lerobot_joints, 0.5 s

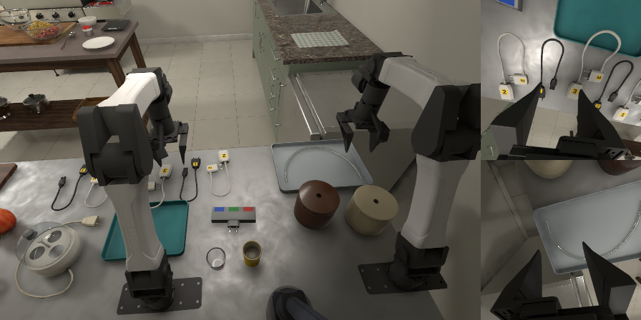R joints 0 29 70 85 88 2, 398 -292 118, -6 3 -100, 5 100 3, 75. L joints 0 27 73 83 88 2, 398 292 114, -5 -3 -100, -2 100 -3, 67. Camera -93 99 640, 67 -3 -74, -7 -100 -3
{"right_j1.pos": 0.0, "right_j2.pos": 28.6, "right_j3.pos": 70.1, "right_j4.pos": 84.9, "right_j5.pos": 88.0, "right_j6.pos": 2.5, "right_grip.pos": 100, "left_j1.pos": 0.2, "left_j2.pos": 27.4, "left_j3.pos": 72.7, "left_j4.pos": 82.6, "left_j5.pos": 88.2, "left_j6.pos": 1.5, "left_grip.pos": 90}

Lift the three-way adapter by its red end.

{"right_j1.pos": 14.4, "right_j2.pos": 15.2, "right_j3.pos": 79.8, "right_j4.pos": 80.6, "right_j5.pos": 84.1, "right_j6.pos": 1.7, "right_grip.pos": 100, "left_j1.pos": -5.1, "left_j2.pos": 27.3, "left_j3.pos": 74.8, "left_j4.pos": 81.4, "left_j5.pos": 88.2, "left_j6.pos": 13.8, "left_grip.pos": 78}
